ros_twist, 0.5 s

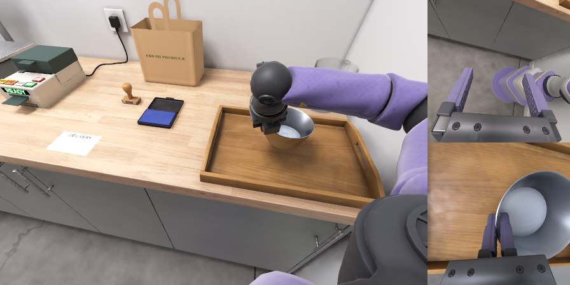R 325 -350 93, 23 -41 -88, -50 -83 26, 5. L 245 304 188, 47 -56 -68, -65 -75 16, 68. Camera 103 -45 408, 57 -39 -72, -56 -83 0

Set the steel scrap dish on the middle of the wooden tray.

right_twist: {linear: {x: -0.018, y: -0.030, z: -0.089}, angular: {x: 0.01, y: -0.01, z: -0.13}}
right_gripper: {position: 0.000}
left_twist: {linear: {x: 0.001, y: 0.000, z: 0.000}, angular: {x: 0.00, y: 0.00, z: 0.00}}
left_gripper: {position: 0.068}
